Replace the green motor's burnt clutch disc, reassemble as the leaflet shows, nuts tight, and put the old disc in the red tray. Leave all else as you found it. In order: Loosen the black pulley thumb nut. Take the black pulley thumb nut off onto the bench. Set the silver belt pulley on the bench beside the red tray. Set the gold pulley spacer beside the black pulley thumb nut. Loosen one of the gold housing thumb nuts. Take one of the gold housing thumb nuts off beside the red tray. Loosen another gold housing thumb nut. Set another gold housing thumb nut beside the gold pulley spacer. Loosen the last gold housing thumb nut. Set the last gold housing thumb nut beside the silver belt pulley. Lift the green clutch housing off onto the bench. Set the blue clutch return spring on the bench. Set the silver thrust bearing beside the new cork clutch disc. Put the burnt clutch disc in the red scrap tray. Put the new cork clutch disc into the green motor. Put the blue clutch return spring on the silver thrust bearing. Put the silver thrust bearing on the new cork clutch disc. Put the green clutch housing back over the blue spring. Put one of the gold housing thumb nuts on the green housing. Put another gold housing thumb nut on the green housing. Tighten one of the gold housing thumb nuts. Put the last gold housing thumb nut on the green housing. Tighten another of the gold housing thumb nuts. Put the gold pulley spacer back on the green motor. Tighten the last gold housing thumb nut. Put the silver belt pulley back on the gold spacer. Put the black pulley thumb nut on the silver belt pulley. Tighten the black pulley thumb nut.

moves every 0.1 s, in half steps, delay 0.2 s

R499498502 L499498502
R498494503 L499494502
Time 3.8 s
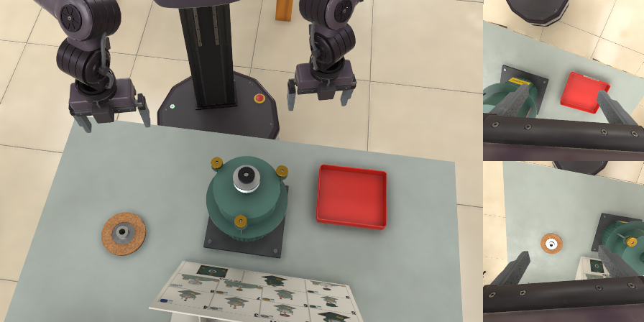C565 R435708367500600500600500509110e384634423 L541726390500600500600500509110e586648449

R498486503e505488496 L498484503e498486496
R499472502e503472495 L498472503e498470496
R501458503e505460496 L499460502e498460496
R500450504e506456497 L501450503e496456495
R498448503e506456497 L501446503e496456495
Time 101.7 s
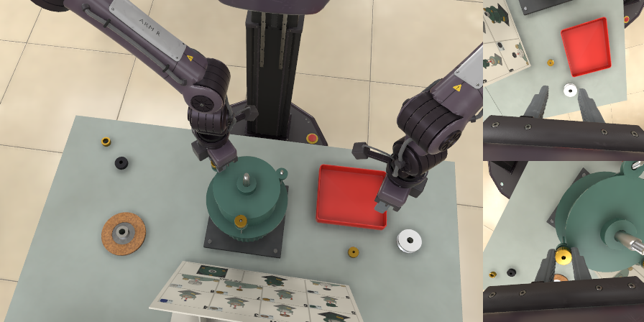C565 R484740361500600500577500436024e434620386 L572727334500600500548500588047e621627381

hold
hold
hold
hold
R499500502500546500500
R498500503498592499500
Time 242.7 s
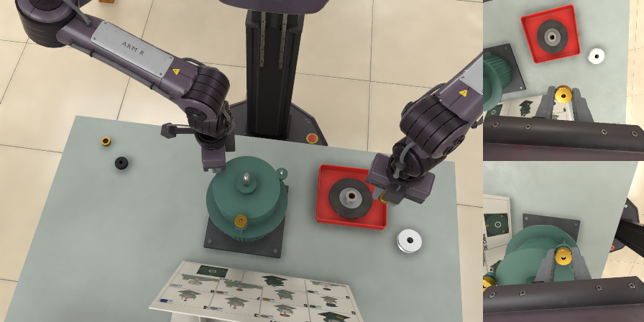C565 R484740360500600500515500599024e421644387 L572727334500600500591500458026e624636381

R500500504500608500500
R500500504500602500514e504500498 Le494502494
R501500503500570500510
R499500502500524500500
R499500502500464500500e506490497
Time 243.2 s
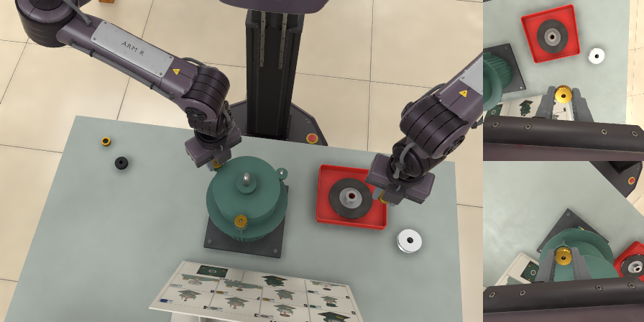C565 R484740361500600500590500543024e421644387 L572727334500600500591500458026e624636381

R499498502500414500500 Le494496494
R498496503500394500500
R498498503500392500500
R498500503500390500500e514474496
R499498502498390499500
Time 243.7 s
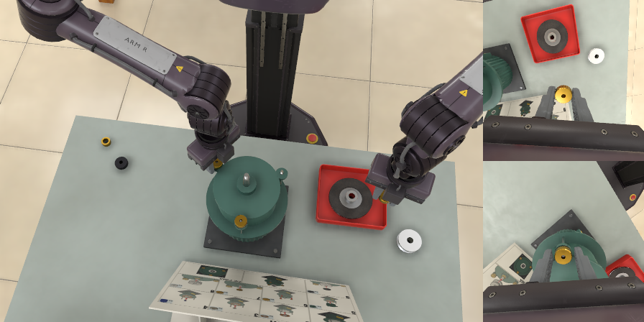C565 R484740361500600500553500585034e423639387 L572727334500600500591500458026e624636381

R499498502500392500500
R499498502500390500500e516474496
R498500503500390500500
R498498503500392500500
R498498503500392500500e520470498
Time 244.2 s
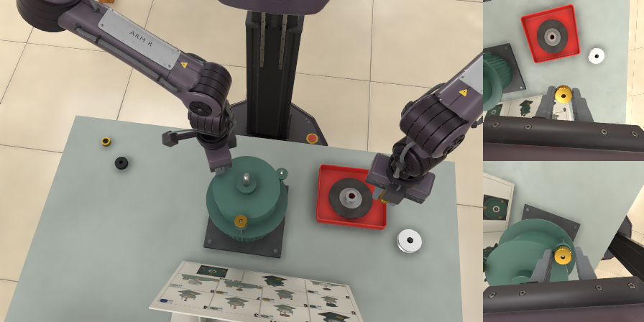C565 R484740361500600500452500588034e427631386 L572727334500600500591500458026e624636381

R498498503500390500500
R499498502500390500500
R499498502501390498500
R498500503501392498500e507492500
R498500503498392499500e496508500
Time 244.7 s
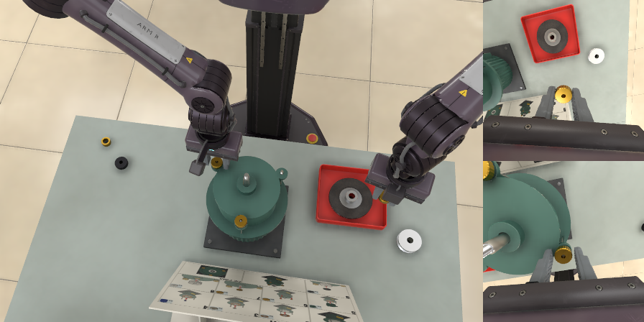C565 R484740361499600500400499503034e432623386 L572727334500600500591500458026e624636381

R497498501498392499500
R497498501500390500500e501504498
R499498502500390500500
R498500503500390500500e501504498
R498500503500390500500e504502498
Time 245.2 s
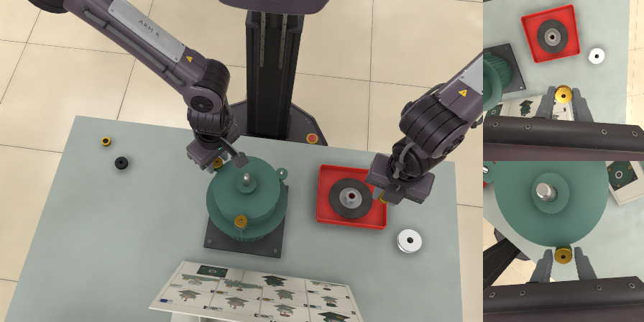C565 R484740361500600500447500415034e432623386 L572727334500600500591500458026e624636381

R499498502500392500500e501502498
R499498502500392500500e501506498
R498500503500390500500e503500499
R498500503500390500500
R499498502500398500479
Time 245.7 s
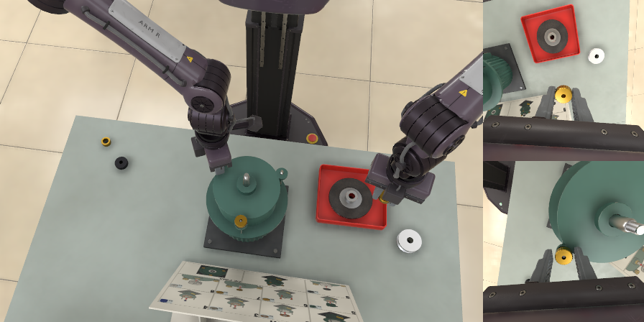C565 R484741361500600500547500412034e432623386 L572727334500600500591500458026e624636381

R499498502500432500500
R498498503500468500500
R498498503500490500500
hold
hold
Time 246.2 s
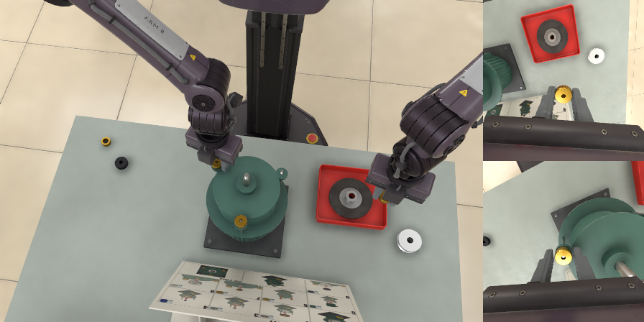C565 R484740361500600500591500458025e435619386 L572727334500600500591500458026e624636381

hold
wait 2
R498500503500546500500
R498500503500592500500
R498500503500608500500
R498500503500610500500
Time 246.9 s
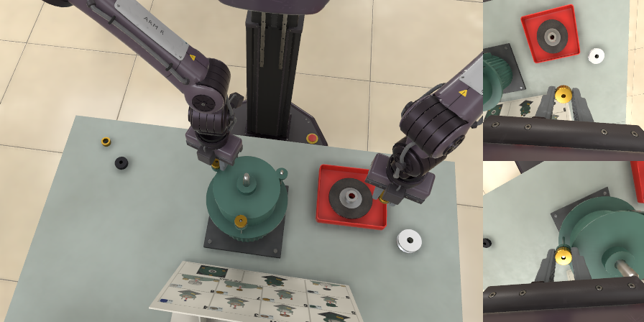C565 R484740361500600500571500430024e432622386 L572727334500600500591500458026e624636381

R498500503500610500500
R498500503500610500500
R497500505500610500500
R497500505500610500500e488524500
R497500505500608500500
